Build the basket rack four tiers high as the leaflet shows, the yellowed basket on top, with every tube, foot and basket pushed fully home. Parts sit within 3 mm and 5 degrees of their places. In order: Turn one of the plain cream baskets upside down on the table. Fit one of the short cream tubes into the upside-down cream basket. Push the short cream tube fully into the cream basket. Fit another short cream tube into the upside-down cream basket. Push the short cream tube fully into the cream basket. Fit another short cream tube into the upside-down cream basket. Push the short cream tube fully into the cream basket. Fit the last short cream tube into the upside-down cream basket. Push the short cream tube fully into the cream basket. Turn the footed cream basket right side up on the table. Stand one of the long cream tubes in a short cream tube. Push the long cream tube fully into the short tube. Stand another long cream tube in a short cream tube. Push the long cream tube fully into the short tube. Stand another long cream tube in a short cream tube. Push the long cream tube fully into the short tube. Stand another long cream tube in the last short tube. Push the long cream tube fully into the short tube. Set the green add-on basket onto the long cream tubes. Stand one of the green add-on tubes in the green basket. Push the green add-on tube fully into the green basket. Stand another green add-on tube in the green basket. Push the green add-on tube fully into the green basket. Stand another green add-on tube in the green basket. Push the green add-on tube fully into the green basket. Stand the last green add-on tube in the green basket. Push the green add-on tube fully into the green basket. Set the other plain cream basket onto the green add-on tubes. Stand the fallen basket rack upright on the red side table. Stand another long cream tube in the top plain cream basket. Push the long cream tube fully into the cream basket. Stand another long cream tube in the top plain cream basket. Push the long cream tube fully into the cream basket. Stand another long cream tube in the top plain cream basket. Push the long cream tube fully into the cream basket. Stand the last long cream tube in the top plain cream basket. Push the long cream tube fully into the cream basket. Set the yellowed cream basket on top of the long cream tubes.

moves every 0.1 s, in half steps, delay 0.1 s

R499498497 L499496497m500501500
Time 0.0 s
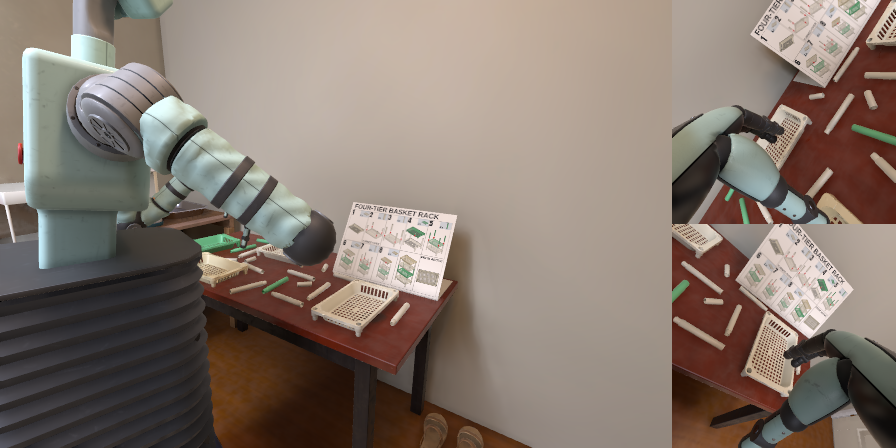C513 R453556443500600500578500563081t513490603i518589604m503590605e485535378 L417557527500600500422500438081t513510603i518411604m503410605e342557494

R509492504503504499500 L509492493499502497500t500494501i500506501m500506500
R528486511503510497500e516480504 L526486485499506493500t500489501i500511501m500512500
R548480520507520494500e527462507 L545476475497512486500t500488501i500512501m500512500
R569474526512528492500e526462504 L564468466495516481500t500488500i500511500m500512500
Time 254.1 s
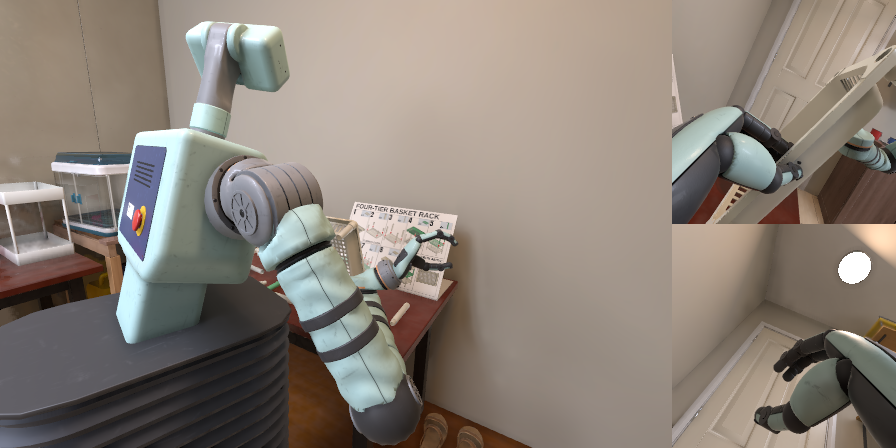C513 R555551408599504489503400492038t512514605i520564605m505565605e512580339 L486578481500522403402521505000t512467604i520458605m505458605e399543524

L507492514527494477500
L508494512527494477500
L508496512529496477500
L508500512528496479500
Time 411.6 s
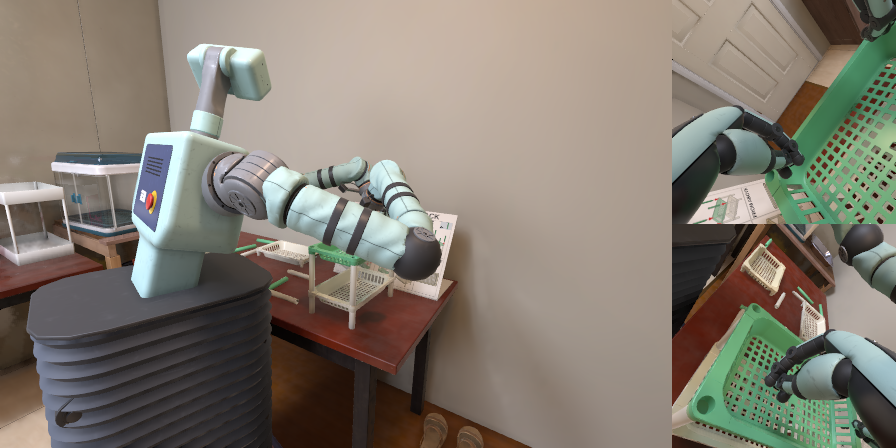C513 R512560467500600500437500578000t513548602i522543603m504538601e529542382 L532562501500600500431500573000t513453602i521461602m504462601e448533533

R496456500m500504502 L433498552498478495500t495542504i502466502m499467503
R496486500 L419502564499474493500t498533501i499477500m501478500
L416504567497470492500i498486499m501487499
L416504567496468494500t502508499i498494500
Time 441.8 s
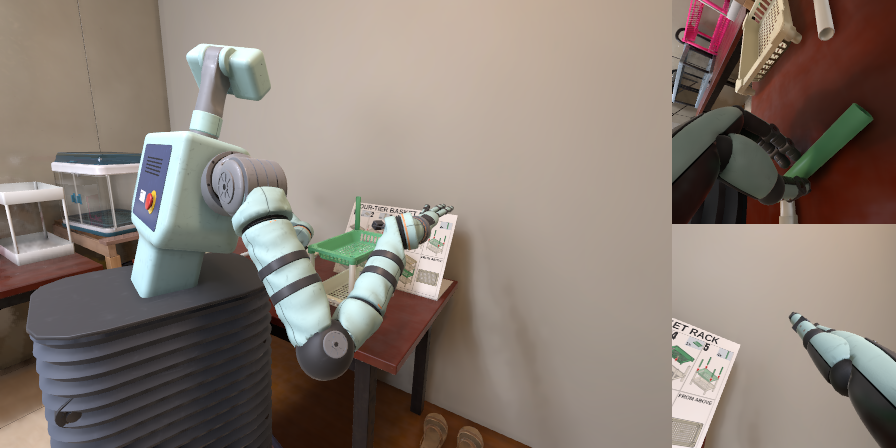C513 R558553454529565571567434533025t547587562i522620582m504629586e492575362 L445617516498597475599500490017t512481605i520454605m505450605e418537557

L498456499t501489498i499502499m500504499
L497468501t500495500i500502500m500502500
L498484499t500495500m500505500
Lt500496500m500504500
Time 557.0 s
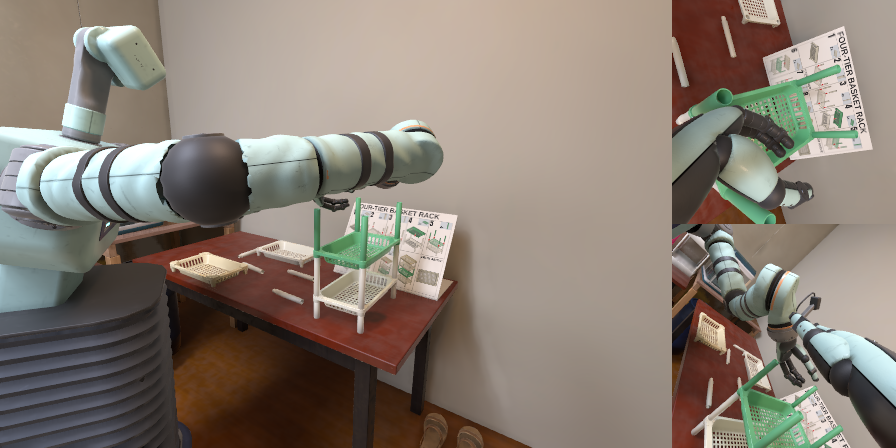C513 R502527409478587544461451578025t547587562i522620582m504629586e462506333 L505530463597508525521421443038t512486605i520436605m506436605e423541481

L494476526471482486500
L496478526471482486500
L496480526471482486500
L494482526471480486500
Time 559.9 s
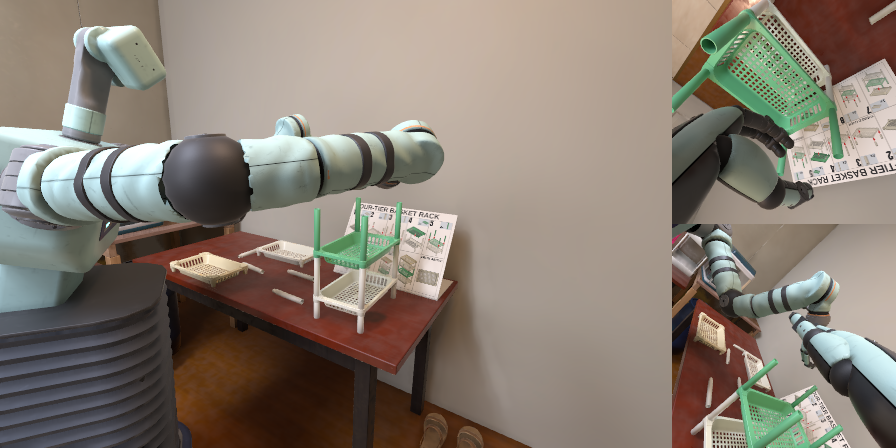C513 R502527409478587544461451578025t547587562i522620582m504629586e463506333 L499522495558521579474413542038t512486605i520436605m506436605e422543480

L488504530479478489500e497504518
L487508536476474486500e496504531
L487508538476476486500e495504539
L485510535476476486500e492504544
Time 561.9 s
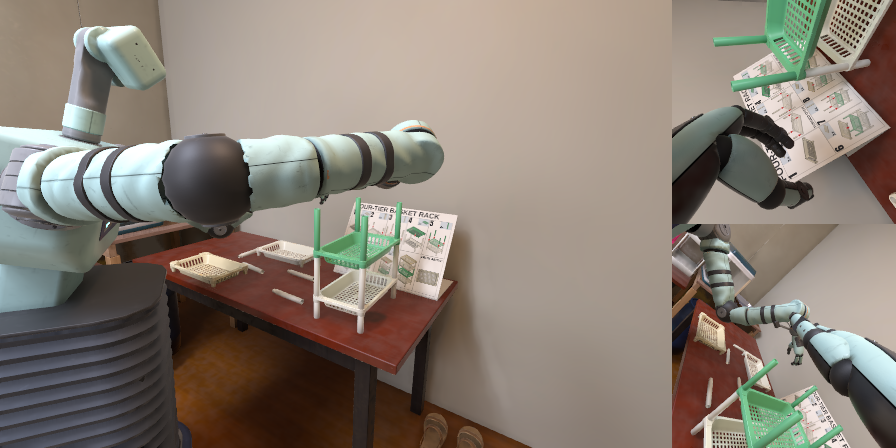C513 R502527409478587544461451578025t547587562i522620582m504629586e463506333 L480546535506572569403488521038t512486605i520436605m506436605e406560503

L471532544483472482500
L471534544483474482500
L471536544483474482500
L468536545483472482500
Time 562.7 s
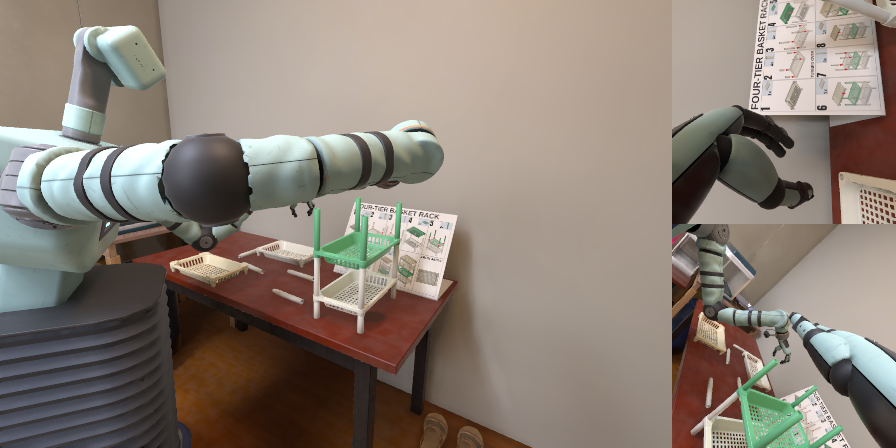C513 R502527409478587544461451578025t547587562i522620582m504629586e463506333 L468563554504586550404517478038t512486605i520436605m506436605e392573505

L461542547487474479500
L460544549487474479500
L458546550487472479500
L456548549489472478500
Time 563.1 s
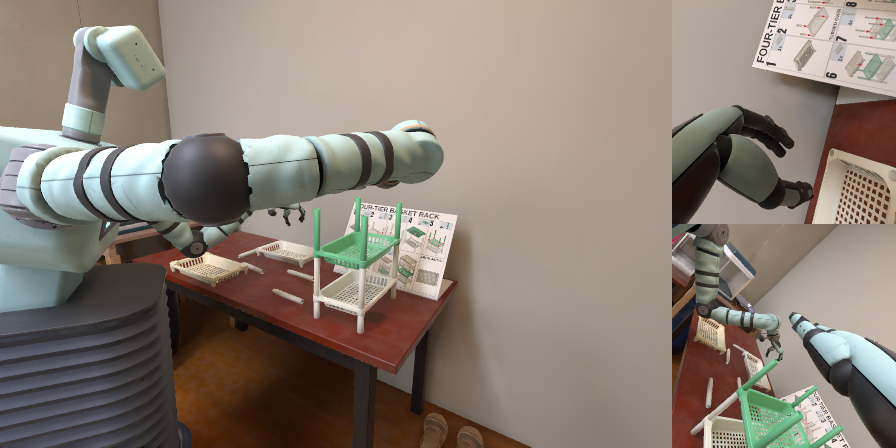C513 R502527409478587544461451578025t547587562i522620582m504629586e463506333 L459574564509590542415528456038t512486605i520436605m506436605e383578505

L454548548490472476500
L452552547490474476500
L450558547490474476500
L454562544491474479500
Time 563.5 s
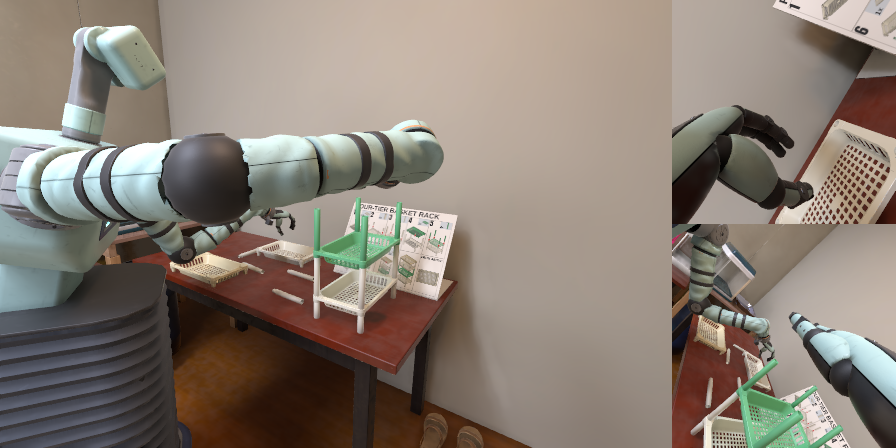C513 R502527409478587544461451578025t547587562i522620582m504629586e463506333 L449586575516591537432537437038t512486605i520436605m506436605e374583503

L458564539493478480500
L467564527495484485500
L477562519498490490500
L487546510500494496500
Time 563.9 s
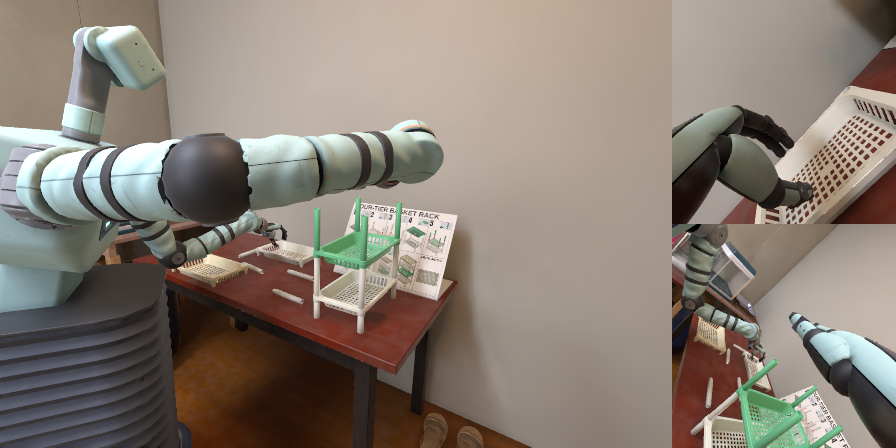C513 R502527409478587544461451578025t547587562i522620582m504629586e463506333 L442601583523591535447542426038t512486605i520436605m506436605e367586501

L492528503501496498500
L497512501
L498500499
hold
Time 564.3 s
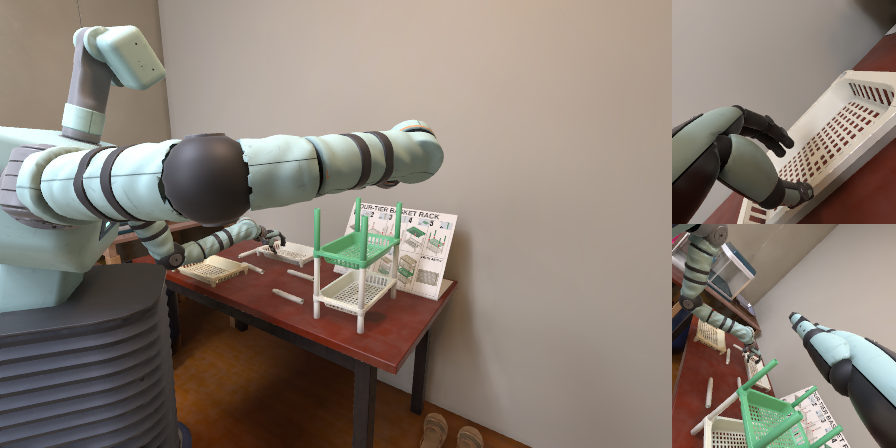C513 R502527409478587544461451578025t547587562i522620582m504629586e463506333 L441607584524590536449543425038t512486605i520436605m506436605e366587499

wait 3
R498498499 L500496500
R499498497
L500496500
hold
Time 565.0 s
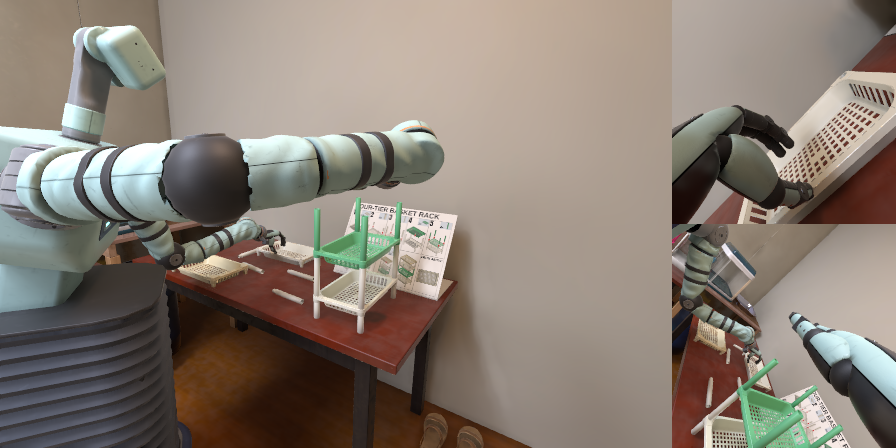C513 R502527409478587544461451578025t547587562i522620582m504629586e463506333 L441607584523590536449543425038t512486605i520436605m506436605e366587499

hold
L498506499
L499516497
L499524497
L498528499498500499500
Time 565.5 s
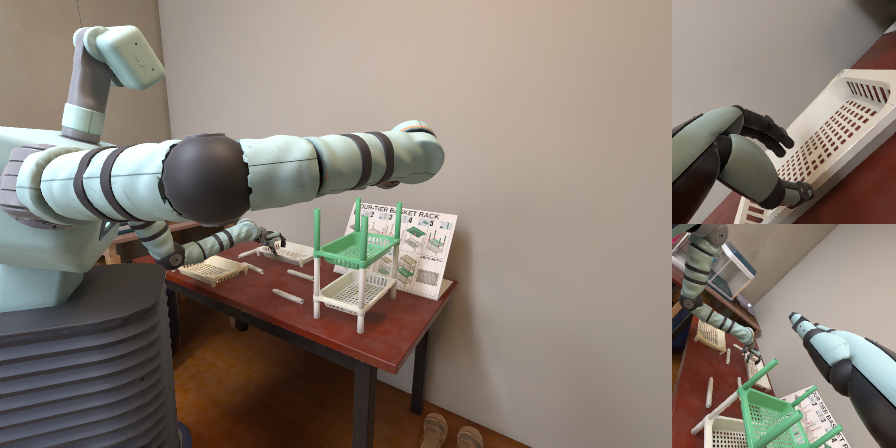C513 R502527409478587544461451578025t547587562i522620582m504629586e463506333 L441609584523590536449543425038t512486605i520436605m506436605e366587499

L498526499
L498520499
L498514499
L498508499
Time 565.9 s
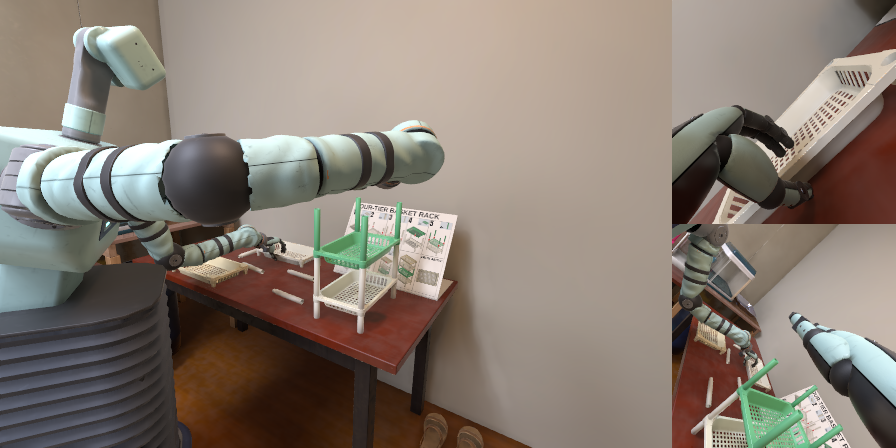C513 R502527409478587543461451578025t547587562i522620582m504629586e463506333 L441615583524591535450542425038t512486605i520436605m506436605e366587499

hold
L500498500
hold
hold
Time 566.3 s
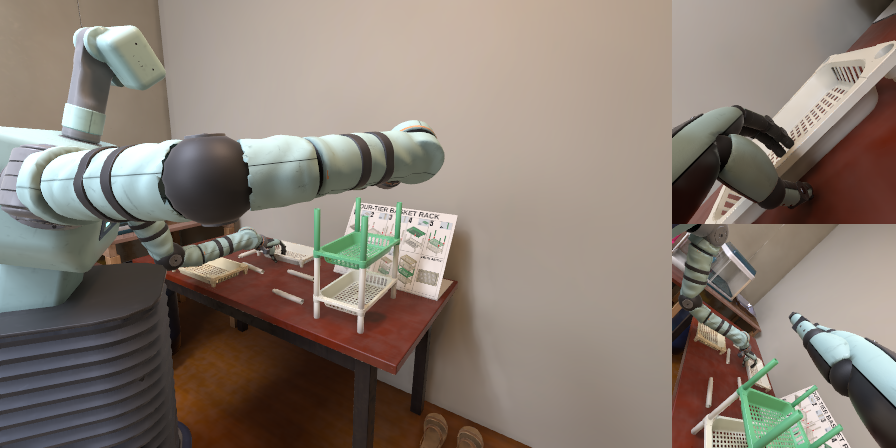C513 R502527409478587544461451578025t547587562i522620582m504629586e463506333 L441616583524591535450542425038t512486605i520436605m506436605e366587499

Lt500495500i500502500m499503500
Lt500493500i500504500m499505500
Li500504500m500505500
Lt500495500i500504500m500505500
Lt500495500i500504500m500505500
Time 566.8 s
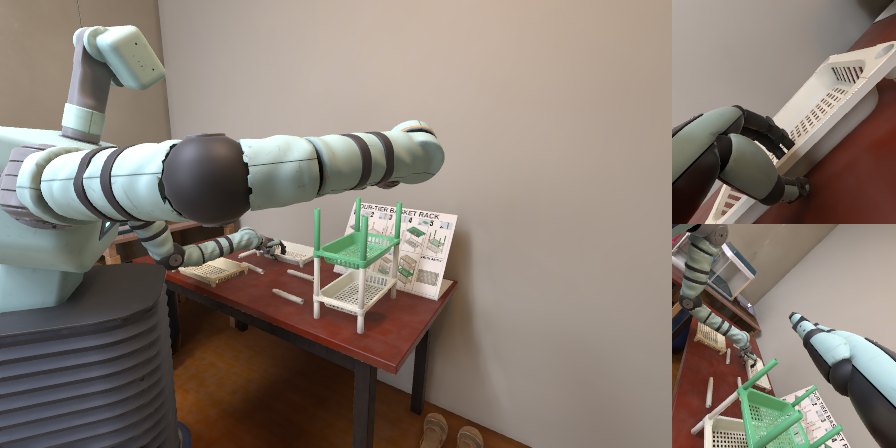C513 R502527409478587544461451578025t547587562i522620582m504629586e463506333 L441616583524591535450542425027t512480605i520439605m505441605e366587499

Lt500496500i500504500m500505500
Lt500496500i500504500m500505500
Lt500496500i500504500m500505500
Lt500495500i500504500m500505500
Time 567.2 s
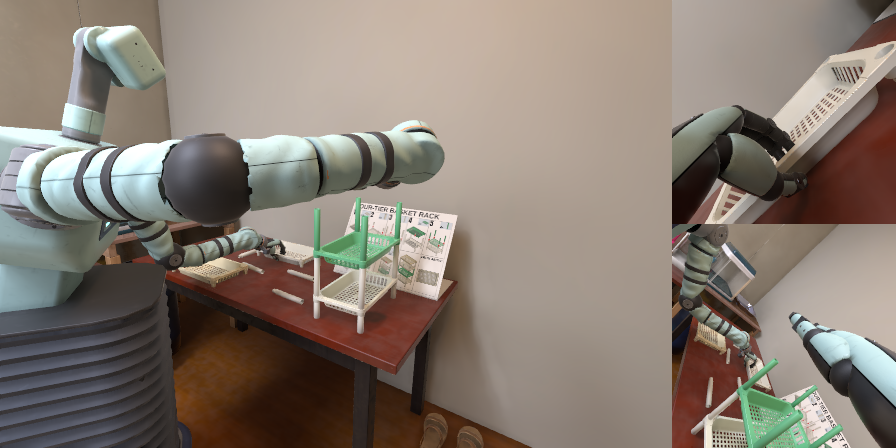C513 R502527409478587544461451578025t547587562i522620582m504629586e463506333 L441616583524591535450542425018t513476605i520444605m505446605e366587499

Lt500495500i500504500m500505500
Lt500495500i500504500m500505500
Lt500495500i500504500m500505500
Lt500495500i500504500m500505500
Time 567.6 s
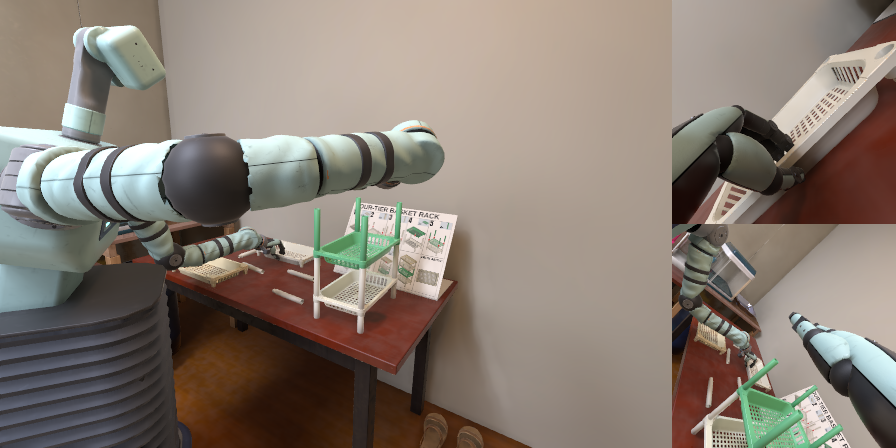C513 R502527409478587544461451578025t547587562i522620582m504629586e463506333 L441616583524591535450542425007t513470605i520449605m505452605e366587499

Li500504500m500505500
Lt500500499i500505500m500500499
Lt500500499i500505500m500500499
Li500505500
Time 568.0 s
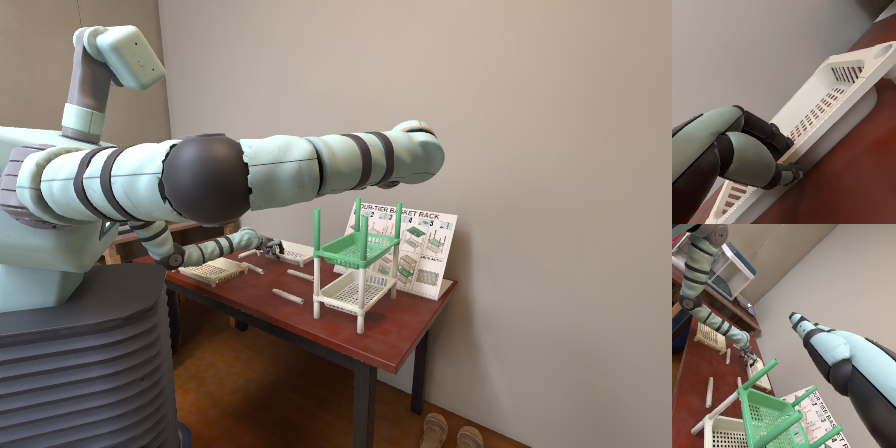C513 R502527409478587544461451578025t547587562i522620582m504629586e463506333 L441616583524591535450542425002t513468605i520453605m506454606e366587499

Lt501487496i499503498m499507497
Lt503476490i497508495m499512494
Lt504469485i496512493m499515492
Lt503473486m498515492
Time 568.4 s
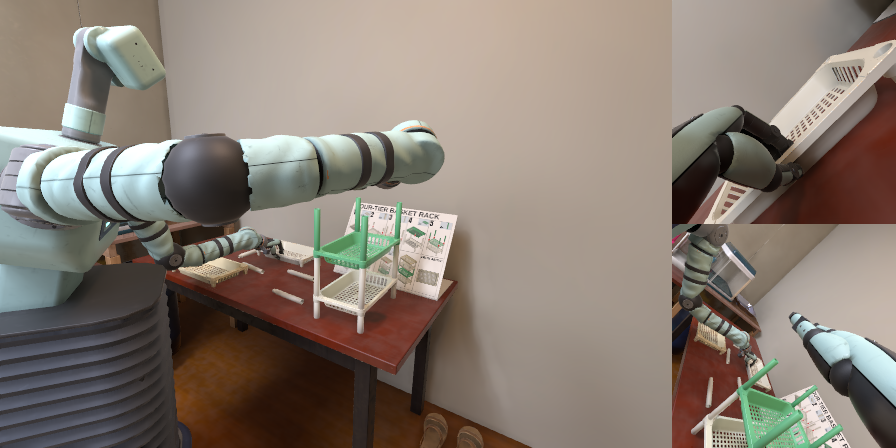C513 R502527409478587544461451578025t547587562i522620582m504629586e463506333 L441616583524591535450542425000t513466604i520455605m506455605e366587499

Li498513494
Lt504475487m499516491
hold
hold
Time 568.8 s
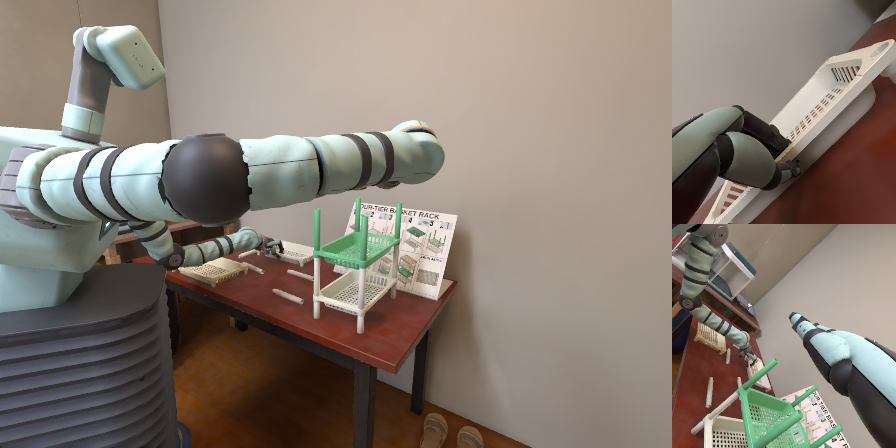C513 R502527409478587544461451578025t547587562i522620582m504629586e463506333 L441616583524590535450543425000t513464604i520455605m505455605e366587499

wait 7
L498498499500500500500
L498494499501500498500
L498486499503500497500
L496476498506500496500
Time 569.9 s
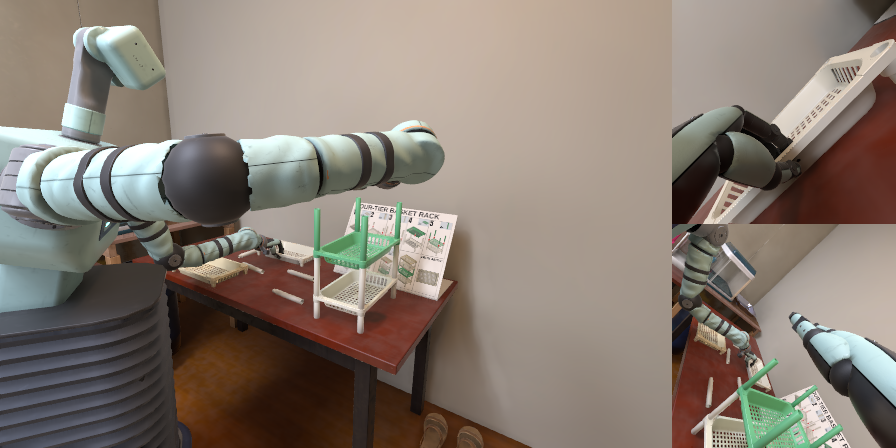C513 R502527409478587544461451578025t547587562i522620582m504629586e463506333 L441616583524590536450544425000t513464604i520455605m504455605e366587499

L496468498509500493500
L496464498513500490500
L498464499513500490500
L498468499511500494500t503475487m499516490
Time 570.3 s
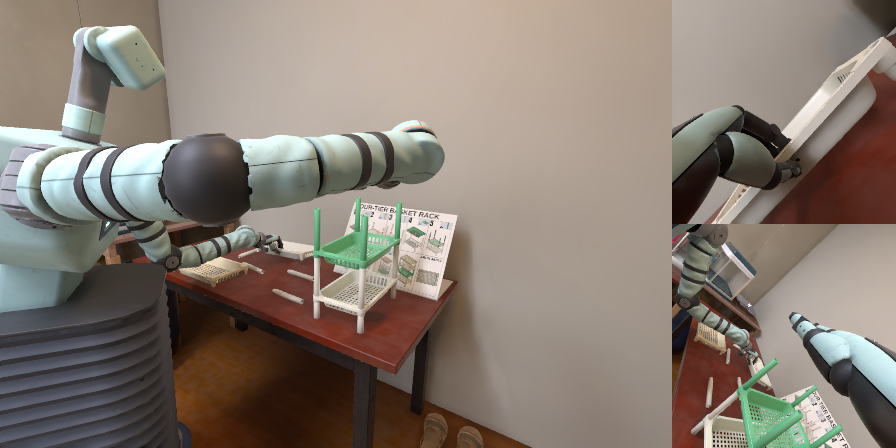C513 R502527409478587543461451578025t547587562i522620582m504629586e463506333 L441610583529586542452551429000t513464604i520455605m504456605e364588497

L498476499509500495500
L498486499
hold
hold
